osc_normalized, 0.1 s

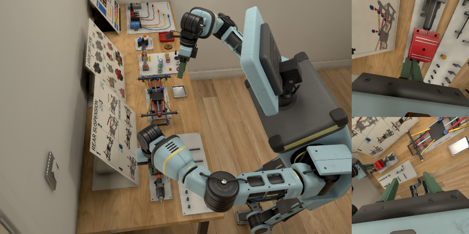R 451 -286 304, 21 21 -95, -28 -92 -27, 66. L 605 46 91, 0 0 -100, -100 -1 0, 6. Base. Camera 603 755 1147, -8 -68 -73, -99 12 0

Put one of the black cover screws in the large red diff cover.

[0.000, 0.000, 0.000, 0.000, 0.000, 0.000, -0.20, 0.000, 0.000, -0.011, 0.000, 0.000, 0.000, 1.00, 0.000, 0.000, 0.000]
